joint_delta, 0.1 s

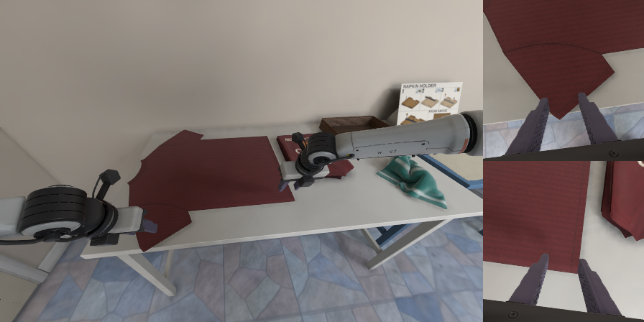R joints 109 47 -126 110 -107 56 -109, 521 -241 877, 37 -1 -93, -3 -100 0, 49. L joints 108 60 -124 132 -117 64 -104, 424 240 880, 36 -2 -93, -4 -100 0, 49. Torso joints 356. Base. Head -8 40. Camera 154 -12 1335, 76 -11 -64, -14 -99 0

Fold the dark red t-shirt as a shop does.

R461505506501441487529497 L456500489499420483534498 B500500500 E500501
